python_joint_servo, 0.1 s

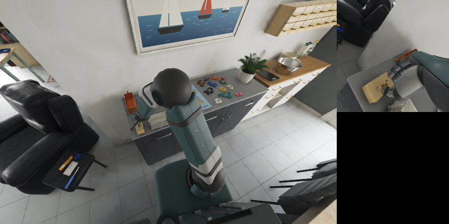R joints -32 29 123 -8 0, 483 286 125, 0 0 -100, 84 54 0, 26, tips 15 26 124, 21 67 125, 4 68 125. Torso joints 804. Base. Head -12 52. Camera 14 158 809, 61 -13 -78, -21 -98 0
arm.servo_j([-0.565, 0.501, 2.144, -0.145, -0.001])
arm.gripper.move(0.026)
arm.move_thumb(0.015, 0.026, 0.124)
arm.move_index(0.021, 0.067, 0.125)
arm.move_middle(0.004, 0.068, 0.125)
torso.move(0.804)
base.move(0.000, 0.000, 0.000)
head.move(-0.207, 0.901)

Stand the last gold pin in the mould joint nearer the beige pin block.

arm.servo_j([-0.562, 0.517, 2.137, -0.155, -0.003])
arm.gripper.move(0.027)
arm.move_middle(0.004, 0.067, 0.126)
